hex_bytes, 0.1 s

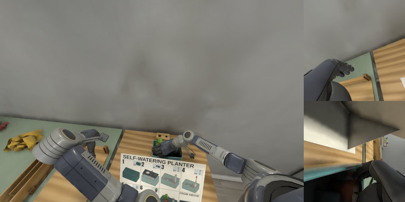R 67 723 412, -35 79 51, -81 2 -59, 62, tips 17 7 125, 21 86 125, 3 84 126, -12 107 122, -28 104 102. L -254 466 273, 0 100 0, 21 0 -98, 96, tips 15 12 123, 21 -106 124, 4 -106 125, -13 -107 122, -28 -104 102. Base. Camera 816, 0 60 80, 100 0 0

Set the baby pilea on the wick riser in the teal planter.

8058087978008008005AA8008008008008008008008008007F28057FC800800800800800800800800800000800800800800800800800800800800800800800800800800800800
